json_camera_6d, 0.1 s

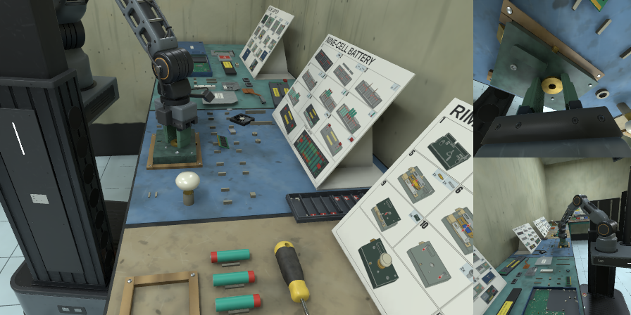R -151 -47 815, -4 86 51, 80 33 -50, 33. Base. Camera 1225, 4 -86 -51
{"arm": {"position": [-0.151, -0.047, 0.815], "rotation": [0.599, -0.391, 0.698, 0.800, 0.331, -0.501], "gripper": 0.033}, "base": [0.000, 0.000, 0.000]}

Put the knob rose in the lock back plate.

{"arm": {"position": [-0.151, -0.046, 0.815], "rotation": [0.601, -0.389, 0.698, 0.799, 0.331, -0.502], "gripper": 0.048}, "base": [0.000, 0.000, 0.000]}
